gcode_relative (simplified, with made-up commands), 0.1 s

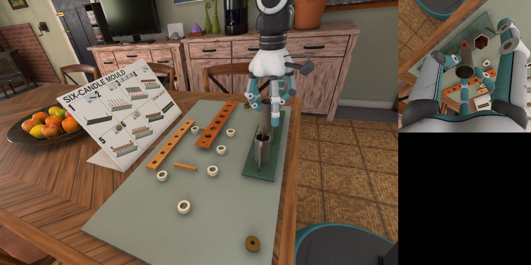R 422 25 191, -1 0 -100, 98 18 -1, 35, tips 0 -25 146, 90 -29 145, 15 21 146, -15 21 146, -91 -30 145. Base. Camera 275 525 455, 52 -64 -56, -82 -56 -12

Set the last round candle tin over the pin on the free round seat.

G91 G1 X-0.2 Y-0.8 Z-16.4 A0.0 B0.0 C0.0 S20.5
